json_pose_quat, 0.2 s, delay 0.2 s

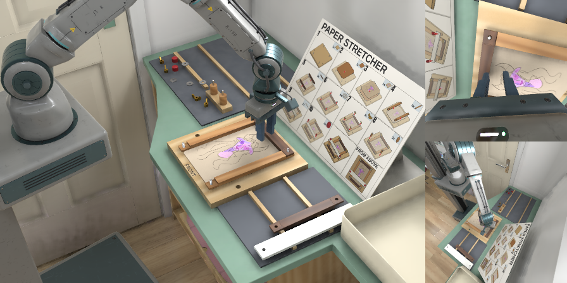R 538 -280 63, -1 4 -100, -99 -15 0, 28. Base. Camera -226 -1227 1065, 41 65 -64, 81 -58 -7
{"arm": {"position": [0.538, -0.280, 0.063], "rotation": [0.015, -0.758, 0.652, 0.017], "gripper": 0.028}, "base": [0.000, 0.000, 0.000]}

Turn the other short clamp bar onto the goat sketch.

{"arm": {"position": [0.475, -0.377, 0.063], "rotation": [0.007, -0.894, 0.448, 0.014]}}
